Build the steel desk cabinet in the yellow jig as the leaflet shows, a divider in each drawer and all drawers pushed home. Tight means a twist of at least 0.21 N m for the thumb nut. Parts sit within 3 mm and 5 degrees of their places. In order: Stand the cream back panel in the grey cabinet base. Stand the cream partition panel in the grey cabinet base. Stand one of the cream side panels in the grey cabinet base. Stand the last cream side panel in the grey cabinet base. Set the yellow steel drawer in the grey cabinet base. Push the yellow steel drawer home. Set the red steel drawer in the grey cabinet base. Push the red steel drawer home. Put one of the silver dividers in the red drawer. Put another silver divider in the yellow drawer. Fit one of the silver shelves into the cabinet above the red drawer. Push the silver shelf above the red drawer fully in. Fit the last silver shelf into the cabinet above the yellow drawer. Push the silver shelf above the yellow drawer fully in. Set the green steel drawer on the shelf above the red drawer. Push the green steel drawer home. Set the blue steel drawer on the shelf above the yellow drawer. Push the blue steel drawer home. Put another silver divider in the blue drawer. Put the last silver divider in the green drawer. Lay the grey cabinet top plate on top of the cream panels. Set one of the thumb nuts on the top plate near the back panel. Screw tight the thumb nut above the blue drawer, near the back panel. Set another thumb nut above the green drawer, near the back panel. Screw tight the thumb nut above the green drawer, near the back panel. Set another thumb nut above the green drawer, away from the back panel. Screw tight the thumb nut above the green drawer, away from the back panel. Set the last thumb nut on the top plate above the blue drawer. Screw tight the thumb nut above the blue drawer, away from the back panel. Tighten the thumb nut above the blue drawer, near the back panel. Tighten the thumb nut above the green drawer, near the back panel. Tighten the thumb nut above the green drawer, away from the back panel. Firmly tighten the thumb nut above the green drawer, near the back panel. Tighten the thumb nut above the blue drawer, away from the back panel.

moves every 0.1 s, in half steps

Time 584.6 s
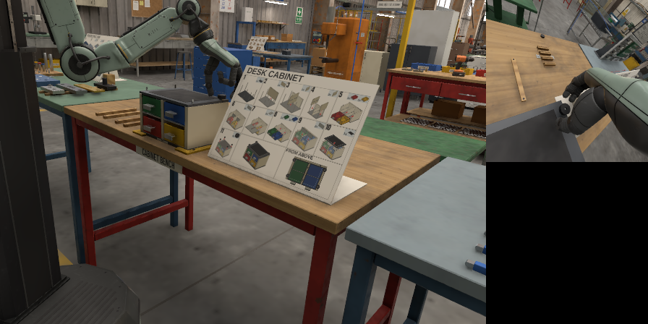C520 R483550544494600500600506496052t520521648i531592650m508591649r487549580e384530514

hold
hold
hold
hold
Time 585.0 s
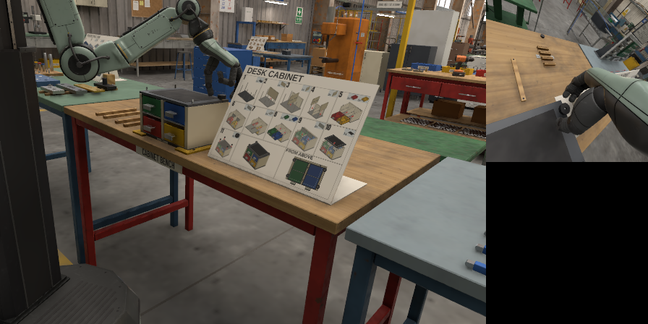C520 R483550544495600500600505496052t520521648i531592650m508591649r487549580e384530514

R498506498500500488500t500503500i500497500m500497500
R495508495500500478500t500505500i500496500m500496500
R493504495499500484500i500496500
Rt499504500i500496500m500496500
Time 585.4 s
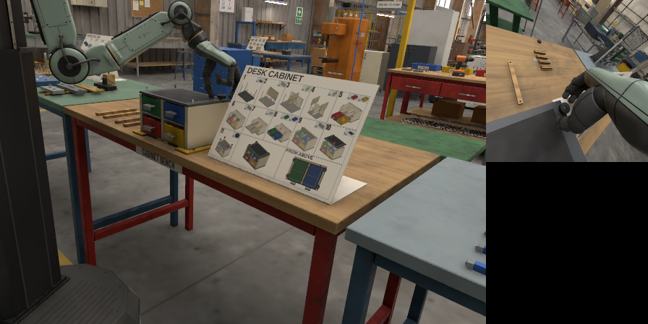C520 R483551544505600500600495496045t520524648i530588650m508588649r487549580e378532512

Rt499503500i500496500m500496500
R504504501t499503500i500496500m500496500
Rt499504500i500496500m500496500
Rt500505500i500496500m500496500
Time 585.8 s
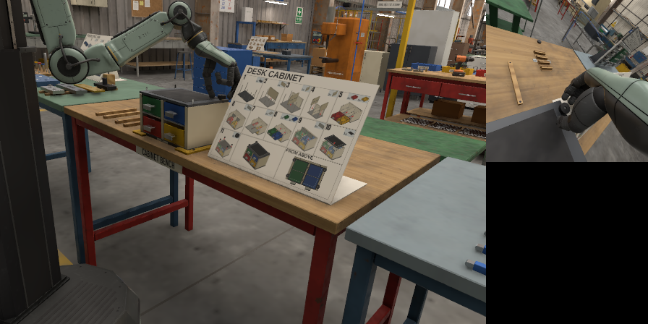C520 R483551544505600500600495496038t520526649i530583650m508583649r487549580e378532512

Rt500505500i500496500m500496500
Rt500505500i500496500m500496500
Rt500505500i500496501m500496501
Rt500505500i500496501m500496501
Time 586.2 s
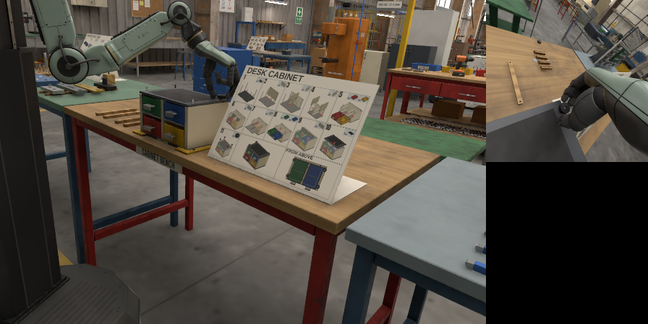C520 R483551544505600500600495496029t520530649i530578650m508578650r487549580e378532512

Rt500506500i500495500m500495500
Rt500506500i500493500m500499500
Rt500506499i500498499
Rt500508498i499495498m500495498r500500499
